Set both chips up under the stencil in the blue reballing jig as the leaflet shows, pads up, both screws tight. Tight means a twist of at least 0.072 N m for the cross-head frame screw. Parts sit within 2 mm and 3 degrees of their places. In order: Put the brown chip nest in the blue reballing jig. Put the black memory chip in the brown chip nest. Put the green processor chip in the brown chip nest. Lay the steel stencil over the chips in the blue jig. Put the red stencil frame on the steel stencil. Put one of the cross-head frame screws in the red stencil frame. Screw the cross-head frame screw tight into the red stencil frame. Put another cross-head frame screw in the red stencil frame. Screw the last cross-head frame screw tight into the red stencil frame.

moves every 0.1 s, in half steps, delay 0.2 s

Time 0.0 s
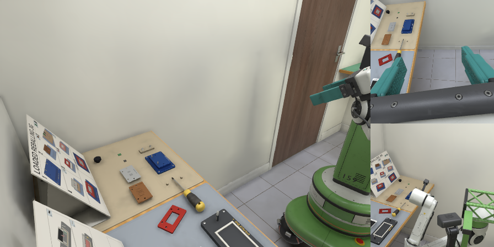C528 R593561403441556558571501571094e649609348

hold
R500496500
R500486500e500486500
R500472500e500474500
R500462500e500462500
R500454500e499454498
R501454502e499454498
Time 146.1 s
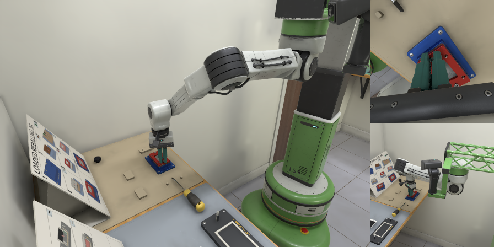C528 R473649447500600500400500510007e526540400

R500500500500606500500e497494505
R500500500500604500500
R500500500500604500500
R500500500500604500500
R500500500500604500500
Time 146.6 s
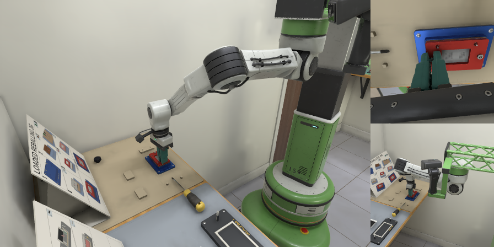C528 R473649447501600500452500588007e525540401

R500500500501604502500
R500500500501606502500
R500500500500606500500
R500500500500604500500
R500500500500604500500e497494505
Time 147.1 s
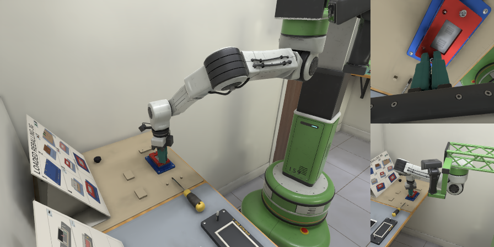C528 R473649447500600500546500589007e526540400

R500500500500604500500
R500500500500604500500
R500500500500604500500
R500500500500606500500
R500500500500606500500
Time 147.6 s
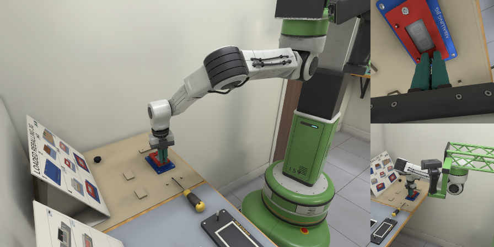C528 R473649447500600500599500512007e525540401

R500500500500604500500
R500500500500604500500
R500500500500604500500
R500500500500604500500
R500500500500604500500e497494505
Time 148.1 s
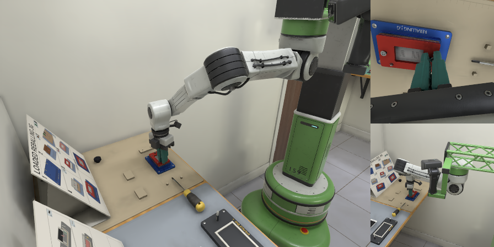C528 R473649447500600500566500424007e526540400

R500500500500604500500
R500500500500606500500
R500500500500606500500
R500500500501598502510
R500500500501560502506
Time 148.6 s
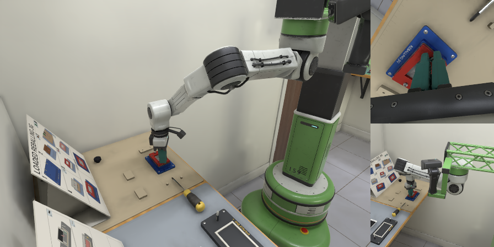C528 R473649447501600500474500403007e525540401

R500500500500522500500
R500500500
hold
hold
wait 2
R500494500
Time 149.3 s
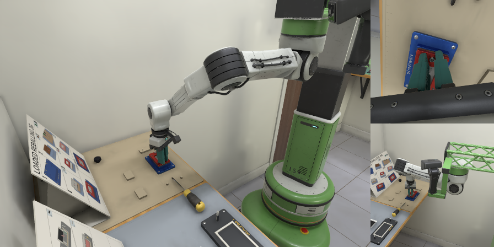C528 R473649447500600500449500414013e525540400

R500492500500492500500
R500494500500456500500
R500498500500418500500
R500498500500400500500e497494505
R500498500500396500500
R501498502500396500500
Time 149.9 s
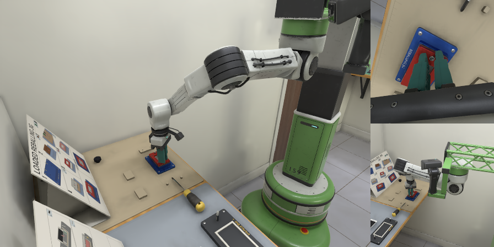C528 R473648447500600500488500401013e526539401

R502500499500396500500
R500500500500396500500
R500500500500394500500
R500500500500394500500
R500500500500396500500
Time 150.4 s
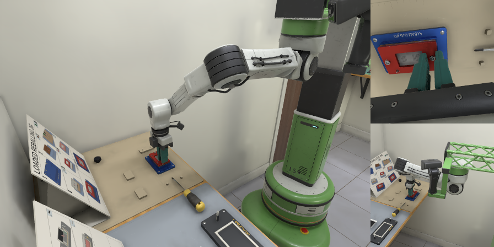C528 R473648447500600500575500434013e526539401

R500498500500396500500e497494505
R500498500500396500500
R500498500500396500500
R502500499500396500500
R502500499500396500500
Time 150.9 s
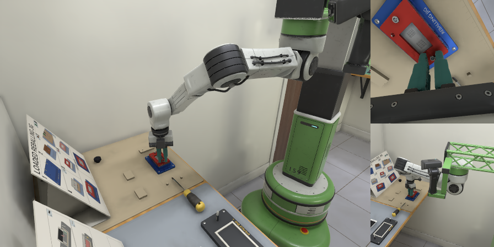C528 R473648447500600500597500525013e525538401

R500500500500396500500
R500500500500394500500
R500500500500394500500e497494505
R500498500500396500500
R501498502500396500500
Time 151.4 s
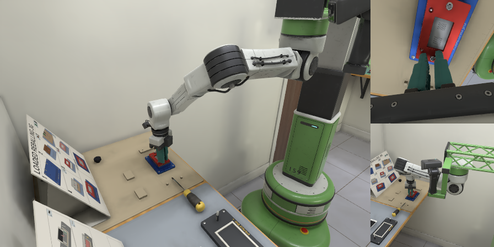C528 R473648447500600500533500594013e525538401

R501500502500396500500
R500500500500396500500
R500500500500396500500
R500498500500396500500
R501498502500396500500
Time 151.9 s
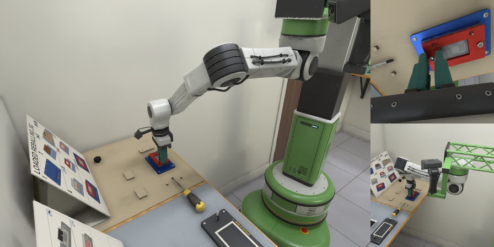C528 R473648447500600500441500581013e525538401

R500500500500394500500e496494507
R502500499500394500500
R500500500500402500500
R500502500500440500500
R500506500499478498500
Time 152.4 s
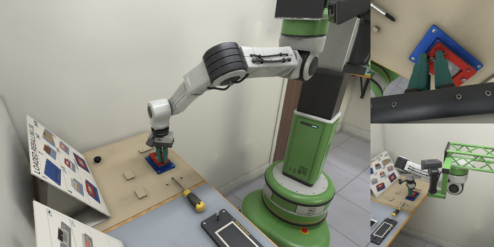C528 R473648447500600500400500496013e525537402

hold
R501502502
hold
R500500500501500502486
hold
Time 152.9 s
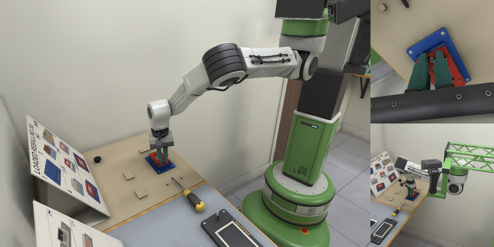C528 R473649447501600500402501478013e525538402

hold
hold
hold
hold
hold
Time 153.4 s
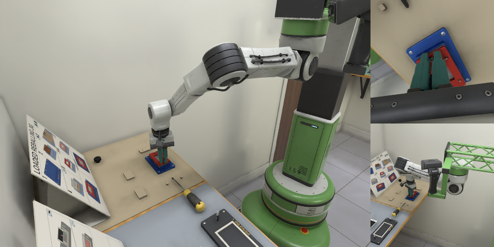C528 R473649447500600500402500478008e525538402

hold
R500500500500544500500
R500500500500588500500
R500500500500604500500
R500500500500604500500
R500500500500604500500
R500500500500604500500
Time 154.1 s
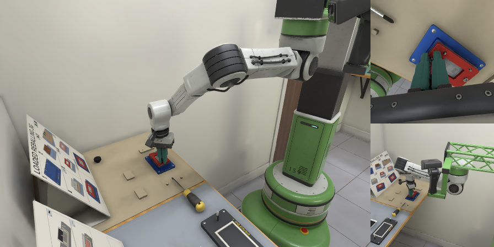C528 R473649447500600500408500538007e525539402

R500500500500604500500e499496502
R500500500500604500500
R500500500500606500500
R500500500501606502500
R500500500501604502500
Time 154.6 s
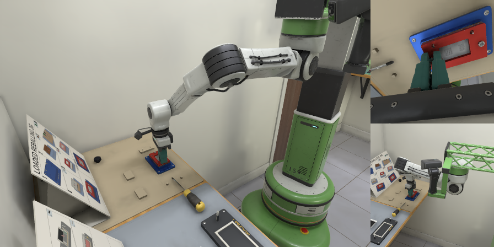C528 R473649447501600500479500598007e525539402

R500500500500604500500
R500500500500604500500
R500498500500604500500
R500500500500606500500
R500500500500606500500e497496505
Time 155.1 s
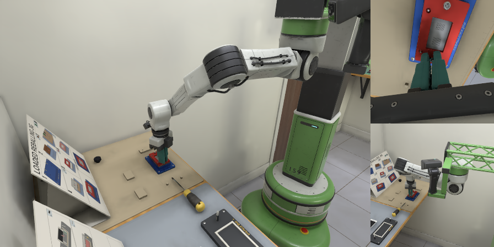C528 R473649447500600500569500572007e525539401

R500500500500604500500
R500500500500604500500
R500500500500604500500
R500500500500604500500
R500500500500606500500
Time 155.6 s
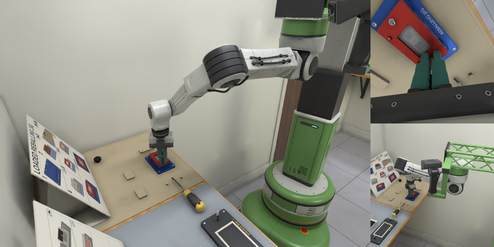C528 R473649447500600500598500483007e525539401

R500500500500606500500
R500500500500604500500
R500500500500604500500
R500500500500606500500e499498502
R500500500500606500500
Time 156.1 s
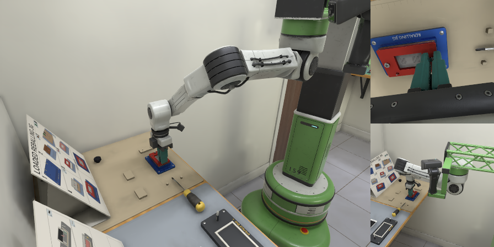C528 R473649447500600500541500409007e525540401

R500500500500604500500
R500500500500598500510
R500500500500562500506
hold
R500500500500504500500
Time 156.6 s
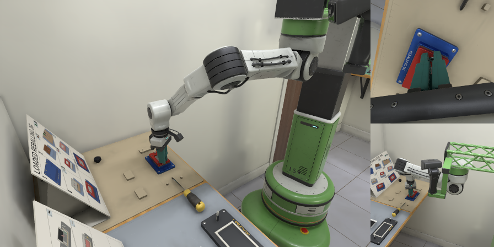C528 R473649447500600500452500412008e525540401

hold
hold
hold
hold
R502494499
R502490499500492500500
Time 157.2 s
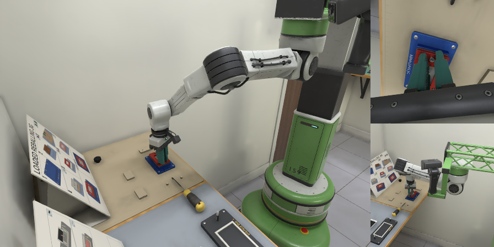C528 R473649447500600500448500414014e525540401

R500492500500456500500
R500498500500418500500e497494505
R500500500500400500500
R500498500498396501500
R500498500500396500500
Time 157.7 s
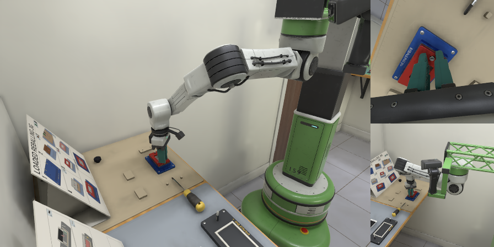C528 R473648447500600500496500400014e525538401

R500500500500396500500
R500500500500394500500
R501500502500394500500
R501498502500396500500e497494505
R502500499500396500500
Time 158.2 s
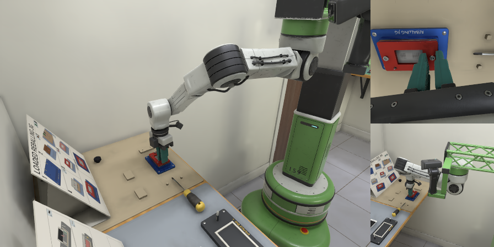C528 R473648447500600500581500441014e525538401

R500498500500396500500
R500500500500396500500
R500500500500396500500
R500500500500396500500
R500498500500396500500
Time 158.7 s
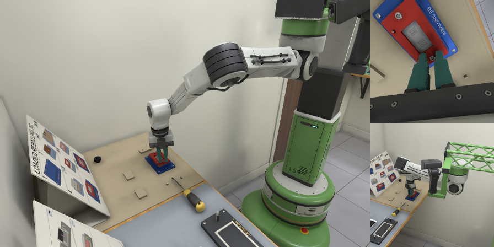C528 R473648447500600500594500534014e525538402

R501498502498396501500e499490504
R500500500498394501500
R501500502500394500500
R500500500500396500500
R500498500500396500500
